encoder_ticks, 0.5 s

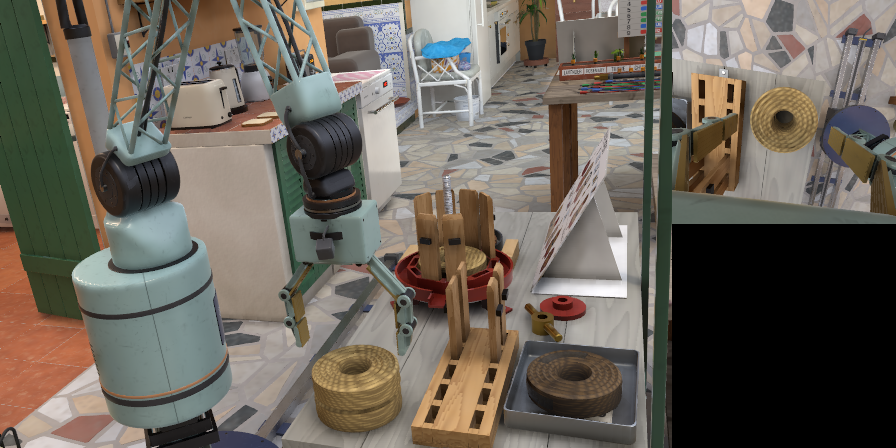R joints 63 31 127 1 21 -114, 300 -522 123, 0 0 -100, -77 64 0, 165. Torso joints 42. Base. Camera 13 -1497 690, 27 91 -33, 94 -32 -13
2762,2403,3498,2057,2291,756,165,42,0,0,2048

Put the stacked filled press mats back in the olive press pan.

2762,2427,3505,2049,2260,764,165,42,0,0,2048
